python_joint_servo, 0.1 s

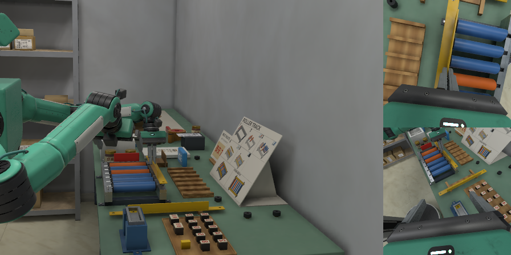R joints 68 70 -51 132 -74 60 -12, 463 -180 285, 25 71 -66, 94 -33 0, 110. L joints 64 52 -59 94 -90 88 -52, 620 283 110, 1 -34 -94, -100 -1 -1, 3. Torso joints 609. Base. Camera 380 -1532 600, 21 96 -19, 98 -21 3
right.servo_j([1.187, 1.226, -0.890, 2.298, -1.298, 1.050, -0.203])
right.gripper.move(0.110)
left.servo_j([1.119, 0.903, -1.029, 1.639, -1.569, 1.542, -0.908])
left.gripper.move(0.003)
torso.move(0.609)
base.move(0.000, 0.000, 0.000)

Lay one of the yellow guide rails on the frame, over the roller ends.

left.servo_j([1.118, 0.904, -1.029, 1.637, -1.570, 1.540, -0.901])
left.gripper.move(0.000)
